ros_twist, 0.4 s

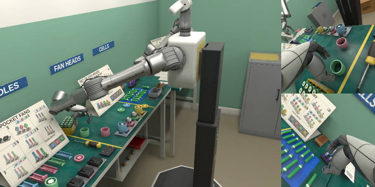R 573 -499 168, 0 0 -100, 96 26 1, 56, tips 13 15 134, 25 87 136, 7 87 136, -11 43 71. L 619 308 81, 0 0 -100, 50 87 0, 62, tips 12 -12 134, 25 -90 136, 7 -90 135, -11 -43 71. Base. Camera -268 1404 863, 37 -84 -40, -92 -39 -4

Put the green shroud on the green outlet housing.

right_twist: {linear: {x: 0.000, y: 0.000, z: 0.000}, angular: {x: 0.00, y: 0.00, z: 0.00}}
right_gripper: {position: 0.056}
right_thumb: {thumb_x: 0.000, thumb_y: 0.000, thumb_z: 0.000}
right_index: {index_x: 0.000, index_y: 0.000, index_z: 0.000}
right_middle: {middle_x: 0.000, middle_y: 0.000, middle_z: 0.000}
right_ring: {ring_x: 0.000, ring_y: 0.000, ring_z: 0.000}
left_twist: {linear: {x: -0.016, y: 0.010, z: -0.095}, angular: {x: 0.00, y: 0.00, z: 0.00}}
left_gripper: {position: 0.062}
left_thumb: {thumb_x: 0.000, thumb_y: 0.000, thumb_z: 0.000}
left_index: {index_x: 0.000, index_y: 0.000, index_z: 0.000}
left_middle: {middle_x: 0.000, middle_y: 0.000, middle_z: 0.000}
left_ring: {ring_x: 0.000, ring_y: 0.000, ring_z: 0.000}
cmd_vel: {linear: {x: 0.000, y: 0.000}, angular: {z: 0.000}}
